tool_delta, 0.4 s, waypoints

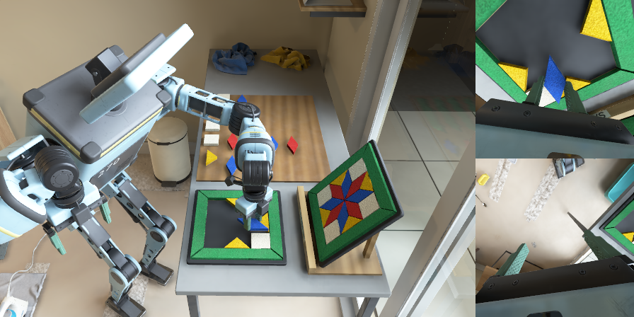R -358 737 561, 0 100 0, 67 0 74, 110. L 49 939 758, -1 100 0, 72 0 70, 39. Base. Camera 988, 0 67 74, 100 0 0

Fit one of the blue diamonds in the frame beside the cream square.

R500500500501500499500 L500501509500500500494 B500500500
